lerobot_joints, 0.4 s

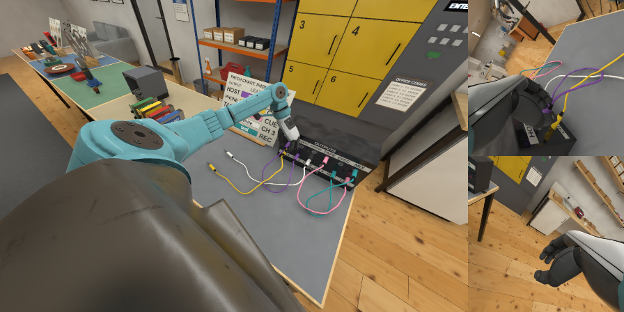R joints 107 90 -98 122 72 -63 36, 428 -402 1123, 0 0 -100, 100 0 0, 24, tips 15 27 124, 23 66 125, 7 67 125. L joints 51 41 -31 68 82 -86 -81, 534 322 984, 15 6 -99, -5 100 5, 20, tips 15 -30 125, 23 -64 126, 6 -65 126. Torso joints 395. Base. Head 55 48. Camera 86 64 1449, 39 54 -75, 82 -58 0
{"right_j1.pos": 107.1, "right_j2.pos": 89.9, "right_j3.pos": -98.4, "right_j4.pos": 122.0, "right_j5.pos": 71.7, "right_j6.pos": -63.0, "right_j7.pos": 36.5, "right_grip.pos": 25, "right_thumb_x.pos": 15.0, "right_thumb_y.pos": 27.1, "right_thumb_z.pos": 124.0, "right_index_x.pos": 23.5, "right_index_y.pos": 66.1, "right_index_z.pos": 125.2, "right_middle_x.pos": 6.7, "right_middle_y.pos": 66.9, "right_middle_z.pos": 125.1, "left_j1.pos": 51.2, "left_j2.pos": 40.6, "left_j3.pos": -30.8, "left_j4.pos": 67.9, "left_j5.pos": 82.2, "left_j6.pos": -86.3, "left_j7.pos": -81.4, "left_grip.pos": 21, "left_thumb_x.pos": 14.7, "left_thumb_y.pos": -29.7, "left_thumb_z.pos": 124.8, "left_index_x.pos": 23.4, "left_index_y.pos": -64.2, "left_index_z.pos": 125.5, "left_middle_x.pos": 6.5, "left_middle_y.pos": -64.6, "left_middle_z.pos": 125.6, "t1.pos": 394.8, "forward.pos": 0.0, "left.pos": 0.0, "turn_left.pos": 0.0, "pan.pos": 54.6, "tilt.pos": 48.2}

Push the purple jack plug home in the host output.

{"right_j1.pos": 107.1, "right_j2.pos": 89.9, "right_j3.pos": -98.4, "right_j4.pos": 121.9, "right_j5.pos": 71.7, "right_j6.pos": -63.0, "right_j7.pos": 36.5, "right_grip.pos": 26, "right_thumb_x.pos": 15.0, "right_thumb_y.pos": 27.2, "right_thumb_z.pos": 124.0, "right_index_x.pos": 23.5, "right_index_y.pos": 66.4, "right_index_z.pos": 124.9, "right_middle_x.pos": 6.6, "right_middle_y.pos": 66.8, "right_middle_z.pos": 125.1, "left_j1.pos": 45.1, "left_j2.pos": 45.0, "left_j3.pos": -30.5, "left_j4.pos": 79.9, "left_j5.pos": 81.5, "left_j6.pos": -83.6, "left_j7.pos": -89.8, "left_grip.pos": 14, "left_thumb_x.pos": 14.7, "left_thumb_y.pos": -32.1, "left_thumb_z.pos": 124.8, "left_index_x.pos": 23.4, "left_index_y.pos": -62.0, "left_index_z.pos": 125.6, "left_middle_x.pos": 6.5, "left_middle_y.pos": -61.2, "left_middle_z.pos": 125.6, "t1.pos": 394.8, "forward.pos": 0.0, "left.pos": 0.0, "turn_left.pos": 0.0, "pan.pos": 54.5, "tilt.pos": 48.2}
